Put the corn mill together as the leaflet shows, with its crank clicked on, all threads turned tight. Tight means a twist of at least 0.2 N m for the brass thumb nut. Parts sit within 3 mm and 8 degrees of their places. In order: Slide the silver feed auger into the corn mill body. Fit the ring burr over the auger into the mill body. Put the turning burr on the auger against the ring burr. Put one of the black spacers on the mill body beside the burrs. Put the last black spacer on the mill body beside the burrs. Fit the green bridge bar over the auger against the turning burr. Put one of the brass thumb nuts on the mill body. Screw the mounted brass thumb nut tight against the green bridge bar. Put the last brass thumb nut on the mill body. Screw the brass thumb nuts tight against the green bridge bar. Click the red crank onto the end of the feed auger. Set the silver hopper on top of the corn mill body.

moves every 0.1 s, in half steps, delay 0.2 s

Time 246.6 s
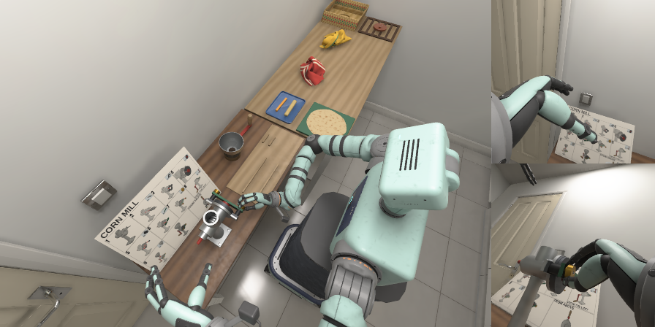C559 R498702323412533465457414527018t507522604i517552604m503554605e579704399 L471616262480550584597522510081t513510603i518411604m503411605e529658189

R500498509474502459500
R500502509484500472500m501487495
R497506508494500487500t503527487m501485493
Rt497515494i500485494m501484493
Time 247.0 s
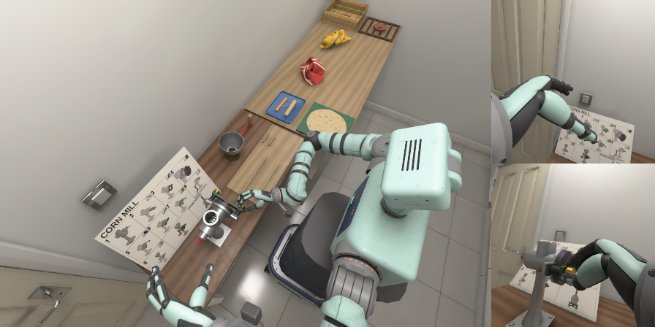C559 R499700323425549457435436541015t515526603i517552604m503556605e577699401 L472616261480550584597522510081t513510603i518411604m503411605e529658189

R495510507t495509496i500488495m501485493
R496508506t495505498i500492497m501489495
R505500506t498502499i500497499m500496498
R515488508t500501500i500501500m500501500
